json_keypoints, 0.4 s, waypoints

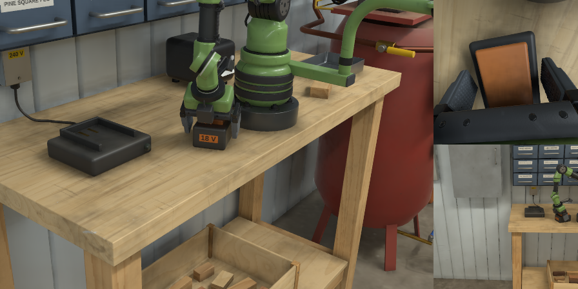R 194 -4 936, -39 -17 -91, -41 91 1, 94. Camera 1065 650 1377, -74 -54 -41, -60 80 3
{"arm": {"points": [240.2, 16.5, 1044.7, 217.5, -55.5, 935.4, 170.3, 48.2, 936.2]}}

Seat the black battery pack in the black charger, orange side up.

{"arm": {"points": [239.2, 17.7, 1043.9, 208.6, -37.4, 935.3, 178.0, 30.0, 934.9]}}
